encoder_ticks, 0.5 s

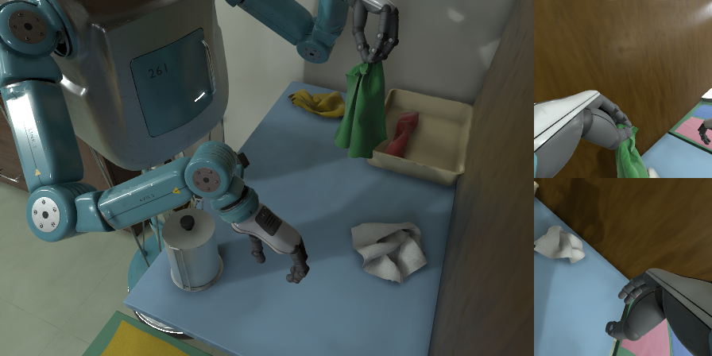R joints 42 25 -34 102 27 -84 25, 544 -166 972, 0 -1 -100, 98 21 0, 47, tips 15 16 124, 21 78 125, 4 78 125. L joints 45 30 -8 129 48 -87 46, 495 160 1217, 29 -55 -79, -93 3 -37, 0, tips 16 -45 122, 21 -57 125, 4 -54 123. Torso joints 369. Base. Camera 791 -495 1582, -45 55 -70, 77 63 0
2522,2332,1667,3209,2351,1089,2334,47,15,16,124,21,78,125,4,78,125,2563,2389,1952,3512,2600,1055,2570,0,16,-45,122,21,-57,125,4,-54,123,369,0,0,2048

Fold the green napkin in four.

2522,2332,1667,3209,2351,1088,2334,47,15,16,124,21,77,125,4,78,125,2563,2389,1952,3512,2600,1055,2570,0,18,-62,114,20,-41,118,5,-50,121,369,0,0,2048
